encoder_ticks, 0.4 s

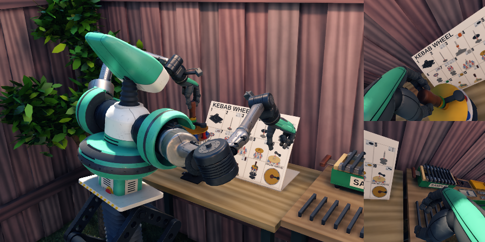R joints 78 114 -52 132 -90 66 -132, 391 -392 302, 5 16 -99, 94 -34 -1, 34, tips 15 22 124, 24 71 126, 6 71 126, -10 40 66, -22 39 59. L joints 149 33 -106 123 96 -87 101, 407 51 353, 1 0 -100, -96 -29 -1, 26, tips 14 -25 124, 24 -66 126, 6 -67 125, -10 -42 57, -21 -41 52. Torso joints 225. Base. Camera -680 -1113 888, 62 70 -36, 74 -67 -5
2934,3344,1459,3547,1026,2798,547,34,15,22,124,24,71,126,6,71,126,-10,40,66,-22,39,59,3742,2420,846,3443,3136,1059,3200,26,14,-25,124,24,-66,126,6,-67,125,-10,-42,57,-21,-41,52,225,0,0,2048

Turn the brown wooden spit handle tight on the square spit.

2935,3344,1459,3547,1026,2797,547,34,15,23,124,24,71,126,6,71,125,-10,40,66,-21,40,59,3742,2418,846,3441,3138,1057,3201,31,14,-23,124,24,-68,126,6,-70,125,-10,-42,56,-22,-41,51,226,0,0,2048
